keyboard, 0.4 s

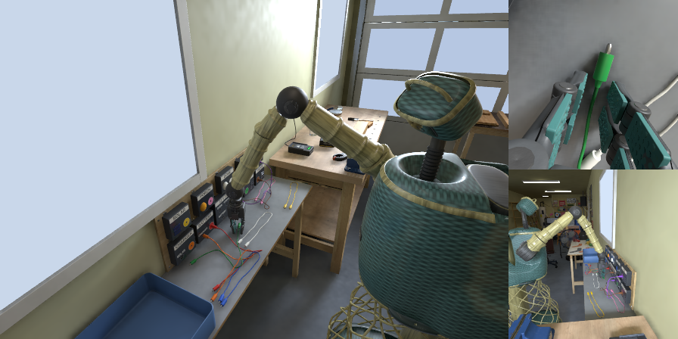R -101 921 1082, 1 100 4, 99 -1 -11, 25. Base. Camera 942, -1 48 88, 100 2 0

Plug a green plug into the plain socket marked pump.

> f4 s2 x25
